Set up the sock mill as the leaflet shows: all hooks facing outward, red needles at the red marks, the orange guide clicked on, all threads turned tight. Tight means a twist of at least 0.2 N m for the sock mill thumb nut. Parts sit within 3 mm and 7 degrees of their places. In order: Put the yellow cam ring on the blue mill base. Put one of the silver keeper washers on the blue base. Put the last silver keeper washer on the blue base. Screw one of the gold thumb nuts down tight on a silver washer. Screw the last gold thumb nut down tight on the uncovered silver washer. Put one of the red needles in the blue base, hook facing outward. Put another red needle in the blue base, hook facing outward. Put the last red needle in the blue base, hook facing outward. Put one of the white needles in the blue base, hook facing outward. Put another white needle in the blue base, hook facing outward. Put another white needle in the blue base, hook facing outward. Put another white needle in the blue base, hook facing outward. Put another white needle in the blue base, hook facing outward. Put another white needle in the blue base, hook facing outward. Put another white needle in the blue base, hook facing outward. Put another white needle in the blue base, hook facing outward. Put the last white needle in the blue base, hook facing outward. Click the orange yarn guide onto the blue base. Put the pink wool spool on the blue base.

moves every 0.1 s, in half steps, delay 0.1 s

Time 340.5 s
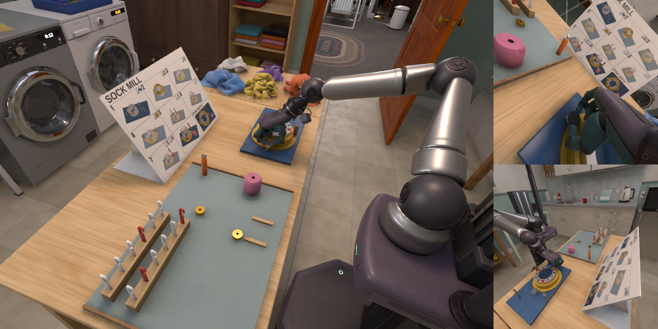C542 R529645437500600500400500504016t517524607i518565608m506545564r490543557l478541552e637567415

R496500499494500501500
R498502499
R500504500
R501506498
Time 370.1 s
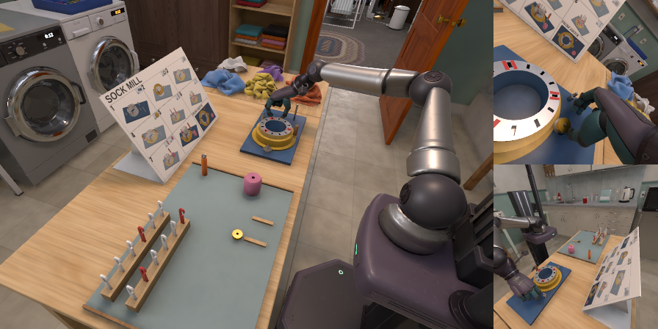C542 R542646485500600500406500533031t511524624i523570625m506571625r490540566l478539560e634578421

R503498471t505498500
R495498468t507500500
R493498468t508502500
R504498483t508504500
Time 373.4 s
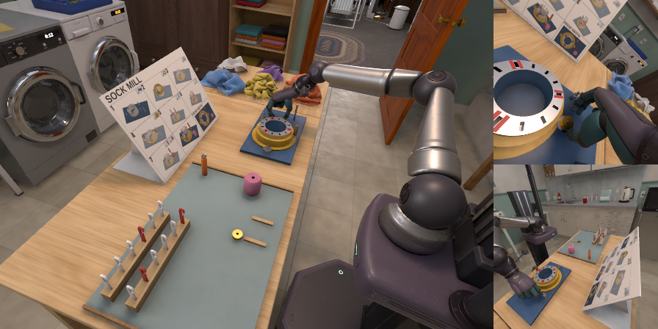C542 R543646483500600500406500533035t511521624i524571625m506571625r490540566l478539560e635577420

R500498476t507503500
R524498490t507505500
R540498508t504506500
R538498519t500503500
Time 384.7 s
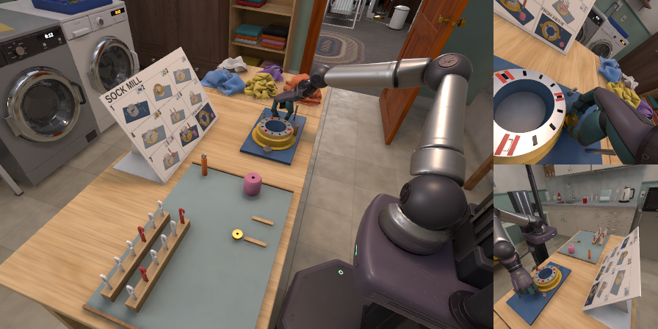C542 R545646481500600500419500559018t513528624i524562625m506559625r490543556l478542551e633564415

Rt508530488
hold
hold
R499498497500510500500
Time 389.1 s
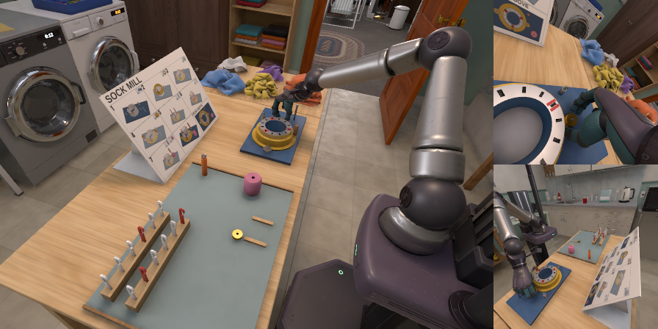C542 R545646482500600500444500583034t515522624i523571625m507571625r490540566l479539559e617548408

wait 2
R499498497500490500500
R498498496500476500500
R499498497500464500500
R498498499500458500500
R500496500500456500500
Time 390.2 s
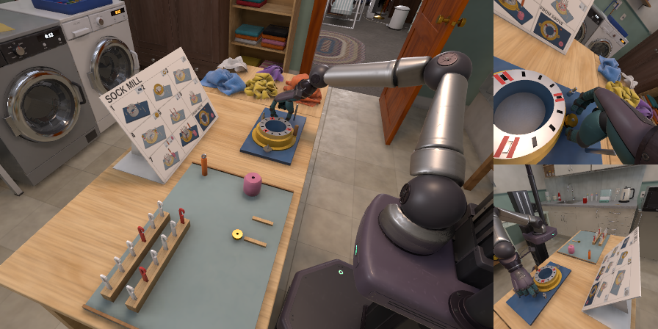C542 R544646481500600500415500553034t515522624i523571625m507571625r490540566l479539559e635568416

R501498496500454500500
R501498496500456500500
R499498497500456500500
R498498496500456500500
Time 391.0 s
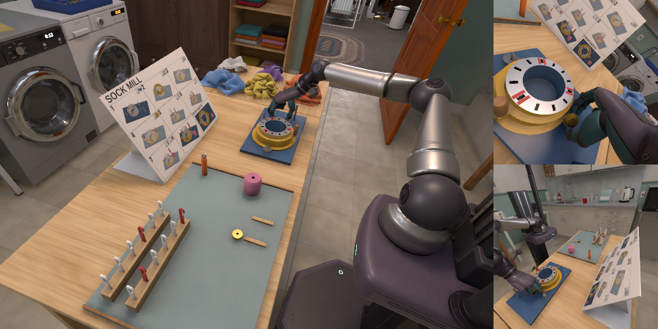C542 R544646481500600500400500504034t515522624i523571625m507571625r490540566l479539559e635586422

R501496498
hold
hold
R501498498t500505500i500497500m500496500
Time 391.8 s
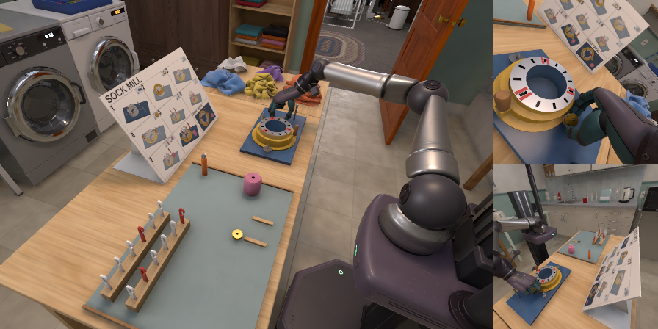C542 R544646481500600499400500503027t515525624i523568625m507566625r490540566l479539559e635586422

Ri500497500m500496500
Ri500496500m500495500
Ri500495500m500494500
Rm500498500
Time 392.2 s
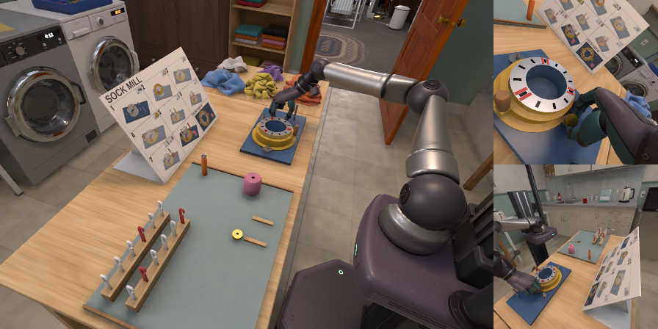C542 R544646481500600500400500503024t515524624i524563625m507562626r490540566l479539559e635586422

Ri500495500m500501500
Rt501509499i500497499m499495498
Rt502521495i499492497m499490496r500500497l500500498
Rt502524493i498490496m499488495
Ri498489496r500500497l501500497
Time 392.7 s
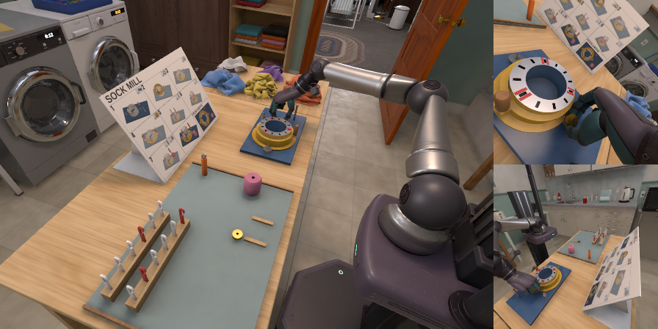C542 R544646481500600499400500503019t515527624i524562625m506560625r490540564l479539558e635586422

R501498498501502498500t502523493i498487496m500487495r500500497
R501498498501510498500r500500497l501501498
R501498498500520500500r500500497l500500498
R501498498500526500500e514482490
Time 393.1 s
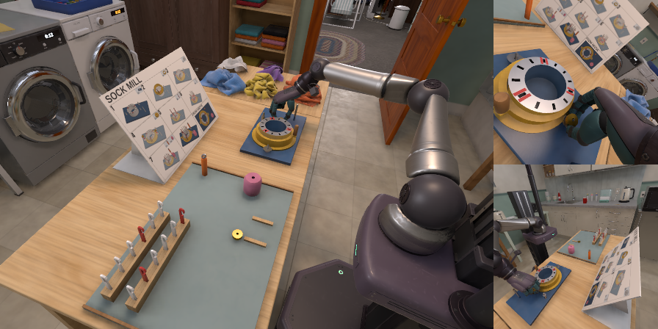C542 R544646481500600500400500508019t514527624i525561626m507560626r490540561l479540555e635584422

R503498499500528500500t503523493r500500497l500500498
R503498499500528500500t505526491i497487495m498485493l500501498
R503498499500528500500t506530489i496486494m498484492r500501498l500501498
R503498499500528500500t508532488i496484494m498482491r500501498l500501498
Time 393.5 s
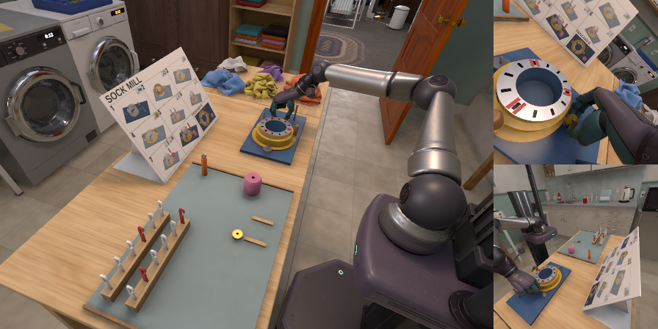C542 R544646481500600499403500524018t512527624i524560625m506560626r490540558l479540553e637580420

R502498501503530499500
R502498501503530499500r499501499l500501499
R503498502500530500500t510533487
R503498502500530500500
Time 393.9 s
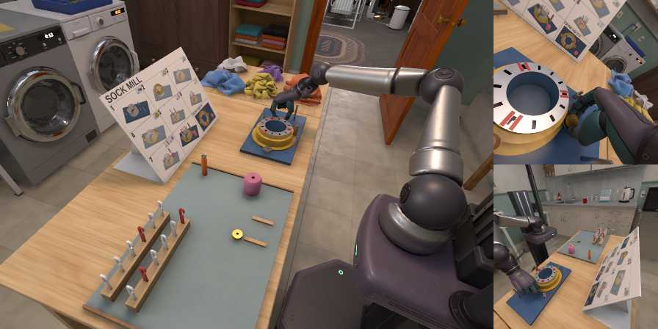C542 R544646481500600500408500540018t511527624i524560625m507560626r490541557l478541551e636573418

R503498502500526500500r500502499
R503498499503518499500
hold
R503498499500504500500t512532487i497484493
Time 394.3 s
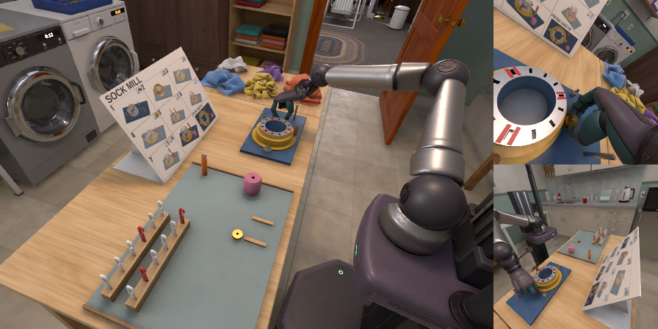C542 R544646481500600500414500550017t511528624i524560626m507560626r490543556l478541551e635568416

hold
R502498501500502500500
hold
hold
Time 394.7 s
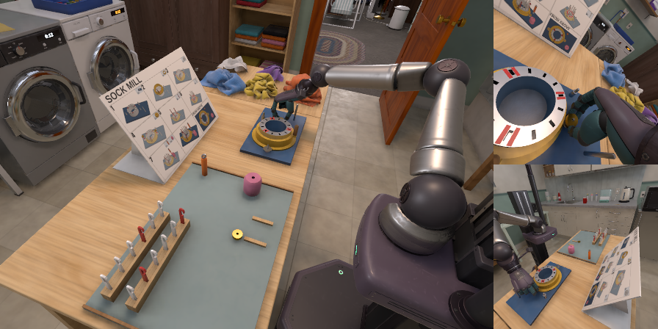C542 R544646481500600500414500551017t512528624i525561625m507559626r490543556l478541551e635568416

R501498498500504500500t512532487i496483493
R503498499500512500500
R502498501500522500500e483470489
R502498501501528498500t513532487m499483491
R502498501501530498500
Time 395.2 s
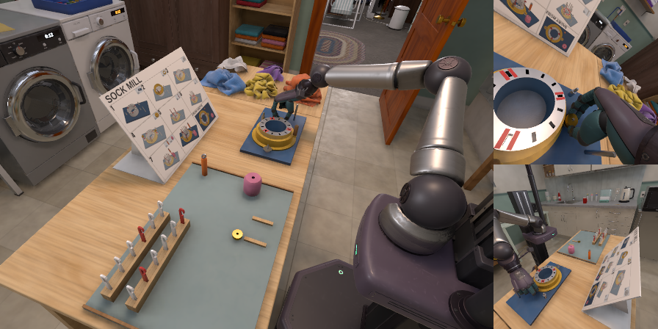C542 R545646481499600500418500557017t512528624i525560625m507559626r490543556l478541551e633564415

R501498498500522500500
hold
R501496496500506500500
Rt513532487m496483491
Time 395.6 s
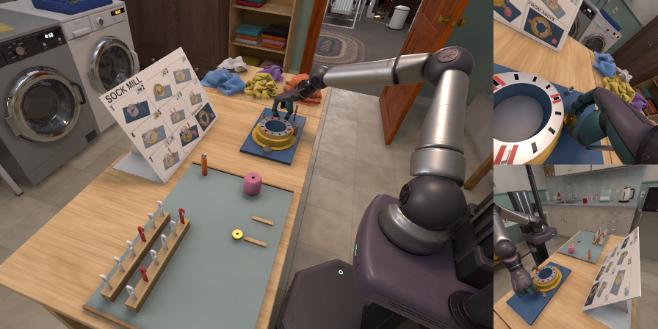C542 R545646482500600500425500566017t513528624i525561625m509559625r490543556l478541551e630560413

hold
hold
R498498496500510500500t514533487
R498498496500520500500
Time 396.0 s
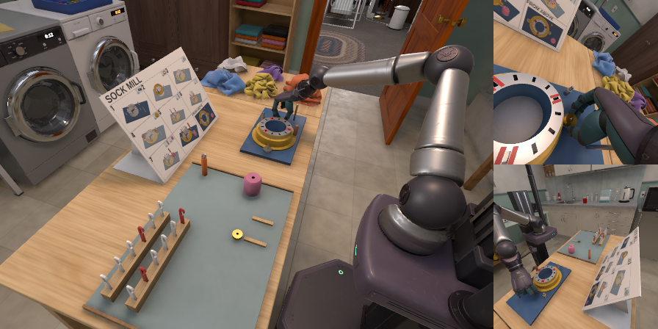C542 R545646482500600500426500567017t513528624i525561625m509559625r490543556l478541551e629559413

R499498494500526500500
R497498493500528500500
R497498493500520500500t515533486i496482493
hold
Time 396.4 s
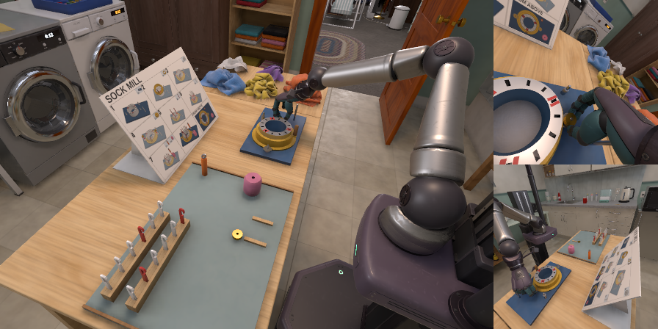C542 R545646482500600500436500577016t513528624i525561625m509557625r490543556l478541551e622552410

hold
Ri495481492
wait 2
R501498498500500500500t516533486
hold
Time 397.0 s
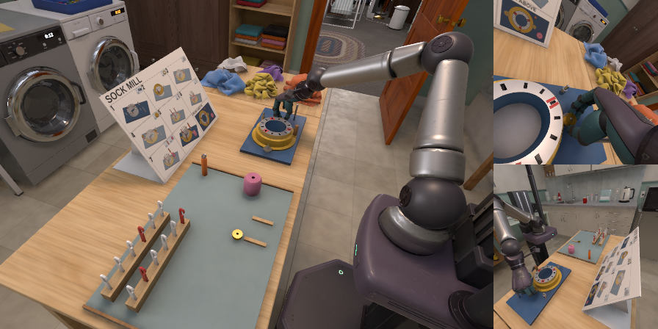C542 R545646482500600500438500578016t513528624i526561625m509557625r490543556l478541551e621552409

hold
Rt515532485m497488493
Rt512530487m499499500
hold
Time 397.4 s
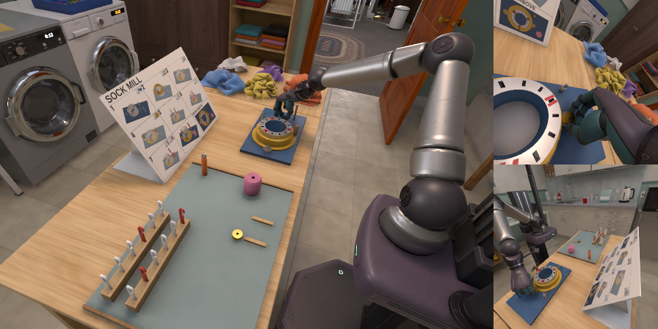C542 R547646482500600500438500578008t517530624i525563626m505543617r490543556l478541551e622552409

Rt510523491i496482493
Rt504509497i498493498m500500499
Rt500499500i500501500
Rt501497500i500503500m500502499
R493498495t502496500i500505500m500505500
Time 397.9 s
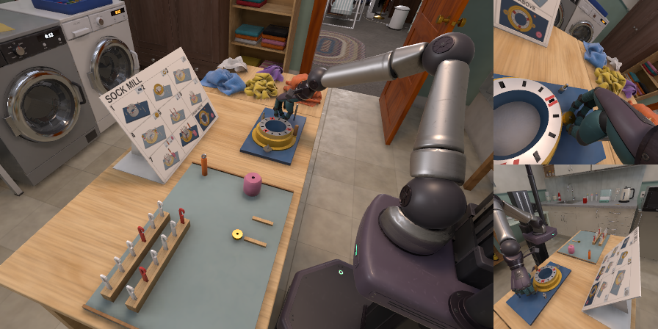C542 R546646482500600500438500578011t515528624i525564626m505544617r490543556l478541551e622552409

Rt501492500i500509499m502522505r500499502l501498502
Rt500492500i499505499m502526507r500498506l501498505
Rt499495500i499502500m502527509r500499505l501498505
Rt499501500m501516504r500499503
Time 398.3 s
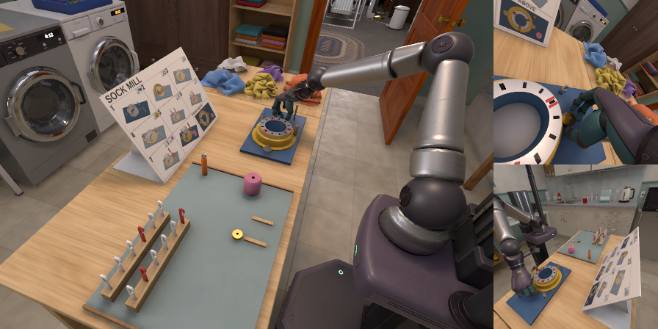C542 R545646482500600500438500578033t516520624i525572625m507565622r490541560l479539554e621552409

Rm500503502r500498503l500500502
Rm499498501r500498503l500500502
Rr500499503
Rr500500502l500500502
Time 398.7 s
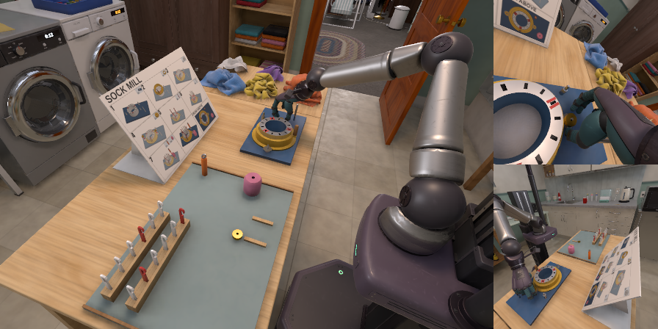C542 R545646482500600500438500578035t516522624i524571626m507572625r490539564l479539557e621552409

Rm500499500
Rr500501501l500500502
Rr500501501
hold
R499488497t500495501i500505500m500505500
R496466495500502500500
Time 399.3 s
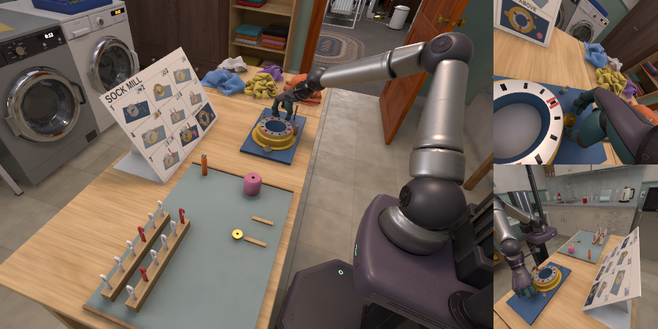C542 R545646482500600500438500578035t515522624i524572626m506572626r490540566l478539560e621551409

R495436489
R492406480t500498500
R489392459500502500500
R479392428500504500500e500432430
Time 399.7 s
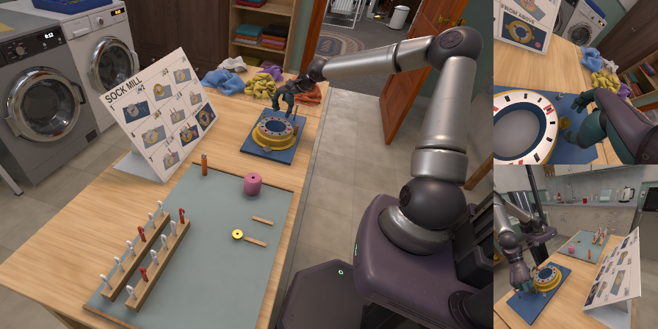C542 R544633479500600500439500579044t515517625i524576626m506576626r490540566l478539560e622545403

R470408395500508500500e484420409
R460430366500512500500e467414393
R456452349500516500500e453414381
R454470340500518500500e445424375
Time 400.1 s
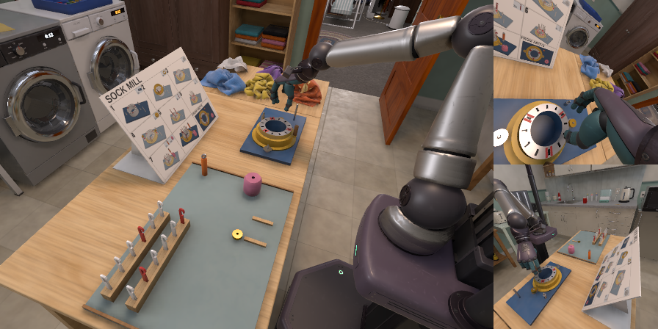C542 R537619459500600500444499583044t515517625i524576626m506576626r490540566l478539560e617530386

R455484336498518499500e444438377
R455496336498518499500e448452382
R454504337498518499500e456466395
R454510337500520500500e464478415
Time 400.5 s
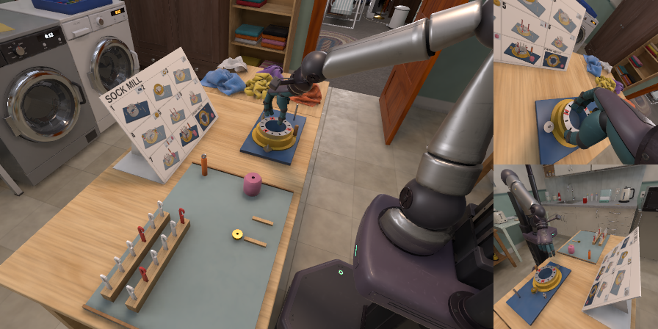C542 R529618431500600500454500589044t515517625i524576626m506576626r490540566l478539560e607521365

R455516339499520502500
R454520340499520502500
R456526341497518501500
R453530342498518499500
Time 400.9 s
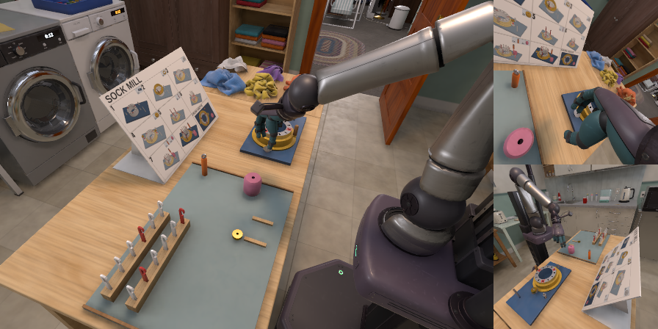C542 R520621403500600500464500593044t515517625i524576626m506576626r490540566l478539560e602519356

R455536343498518499500e441514544
R455542343500520500500e416524559
R456548344500518500500e391534556
R455554346500516500500e369544543
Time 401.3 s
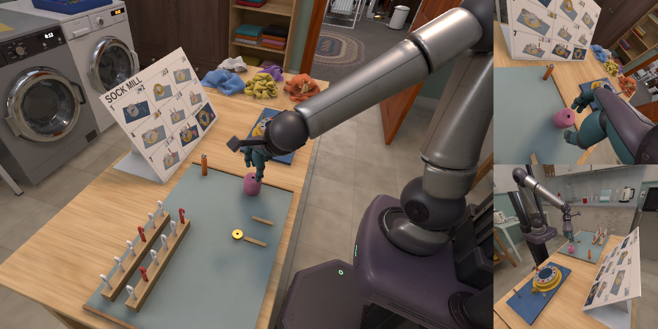C542 R512628376500600500475500597044t515517625i524576626m506576626r490540566l478539560e590522365

R460562354500514500500e358552524
R462570368499510502500e357560507
R472574396499506502500
R484570435
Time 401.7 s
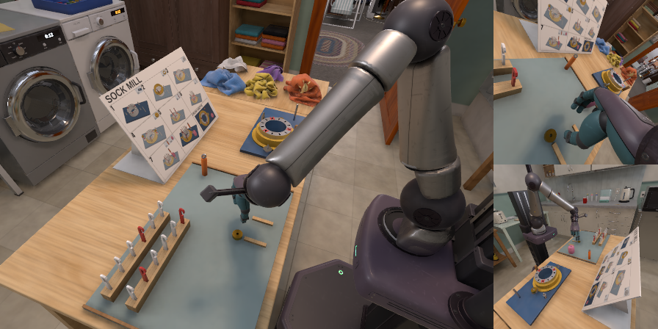C542 R504640352500600500482500598044t515517625i524576626m506576626r490540566l478539560e566532368

R494554469
hold
hold
hold
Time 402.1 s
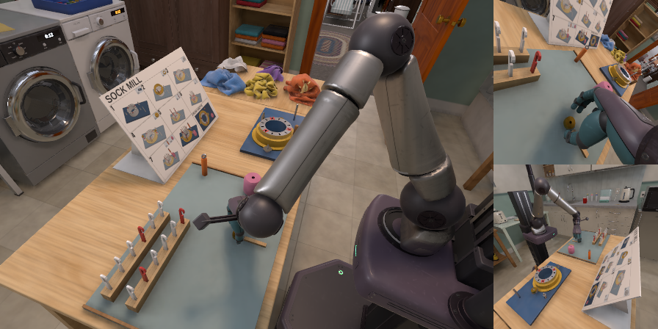C542 R503647348500600500482500598044t515517625i524576626m506576626r490540566l478539560e558536367

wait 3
R502500504
R504500505
hold
hold
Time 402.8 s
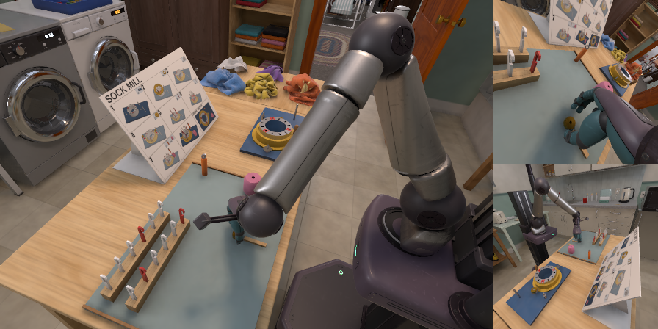C542 R503647349500600500482500598044t515517625i524576626m506576626r490540566l478539560e559536367

hold
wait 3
R504516498t500506500i499494500m500494500
R506530499
R506528499t500506500i500494500
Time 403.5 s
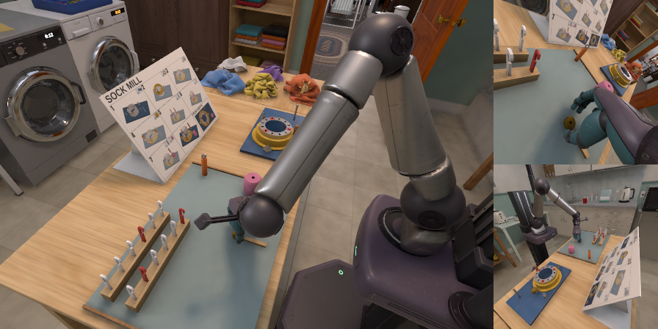C542 R503648349500600500482500598039t515519625i524573626m506573626r490540566l478539560e558536367

Rt500506500i500494500m500494500
Ri500494500m500494500
Rt500505500i500494500m500494500
Rt500506500i500494500m500494500
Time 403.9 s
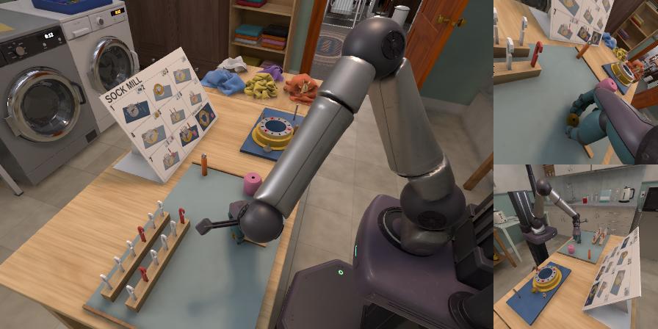C542 R504651349500600500482500598024t515526625i524565626m506565626r490540566l478539560e556538367

Rt500503500i500494500m500494500
Rt500503499i500498499m500498499
R503496499t500508497i499496498m500497498r500500499l501500498
R502480501t501514496i499496498m500496497r500500497l501500497e511494505
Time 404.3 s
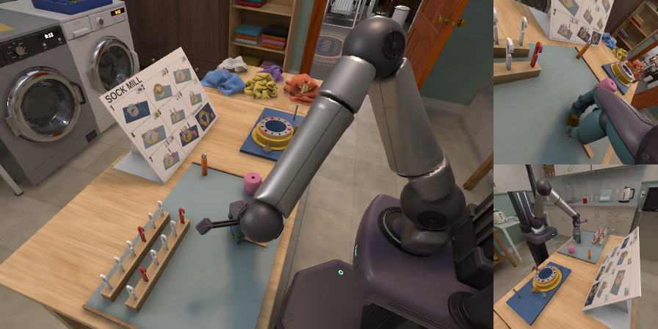C542 R504651349500600500482500598022t515526625i524562626m507563626r490540566l478539560e556538367

R503458507i499495498e530480506
R509436530500496500500i499494498m499494498r500500497l501500497e561464510
R517426557500488500500r500500497
R527430591500476500500l501500498
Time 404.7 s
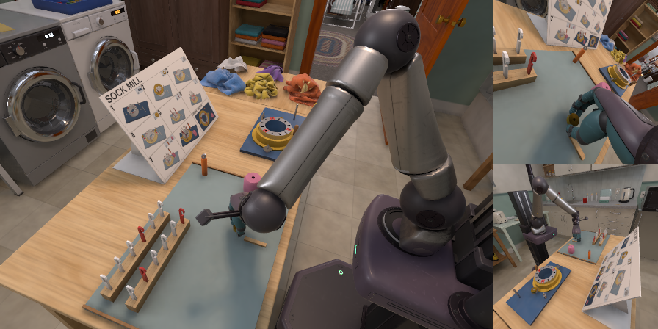C542 R505642353500600500479500598020t515528624i524563625m506563625r490540562l479539556e565532368

R535438616500464500500r500500497l500500498
R538450632500454500500e650446486
R539458638500448500500r500500497l500500498
R541468639500446500500
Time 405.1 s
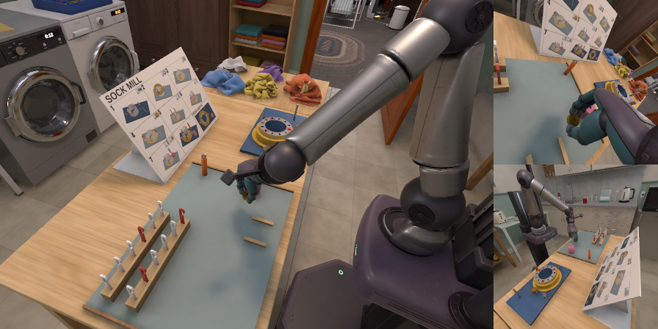C542 R511633374500600499456501590020t515528624i524563625m506563625r491540559l479539554e590523366

R541474639502444501500r500501498l500501498
R541480639502446501500e571492488
R539486638502446501500e564506534
R537492637502446501500r499501499l500501499e577528594
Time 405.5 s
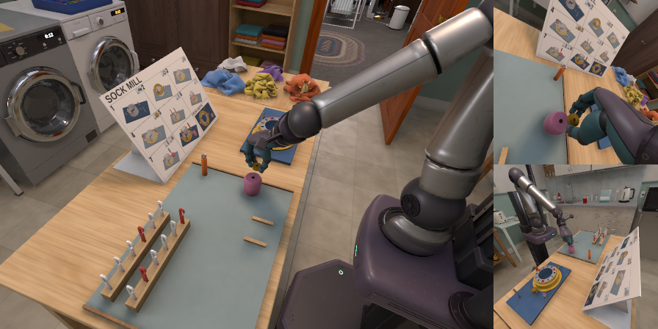C542 R517629397501600499429501571020t515528624i524563625m506563625r491541557l479540552e604521364

R538496640502446501500
R540502644501448503500
R540510644501452503500r500502499l500501499
R538526628502460501500
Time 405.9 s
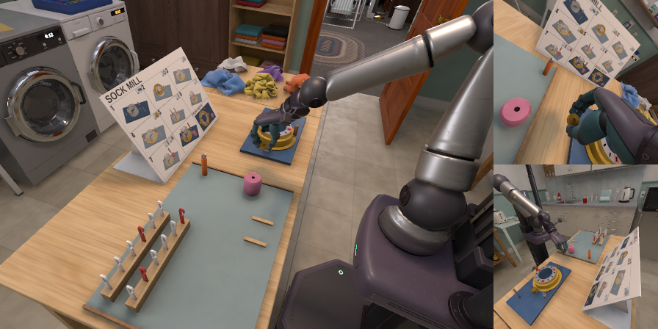C542 R524630421500600499411501546020t515528624i524563625m506563625r490542556l478541551e624535391

R533542607502472501500e574620608
R522552571502484501500e536586571
R513554538
R505538513
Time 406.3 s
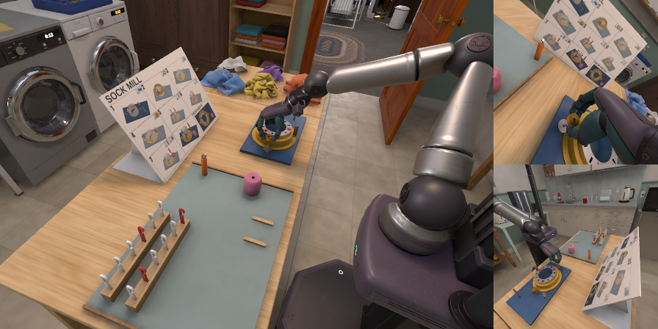C542 R528637436500600499406500534020t515528624i524563625m506563625r490543556l478542551e633550404

hold
hold
R499500497
hold
hold
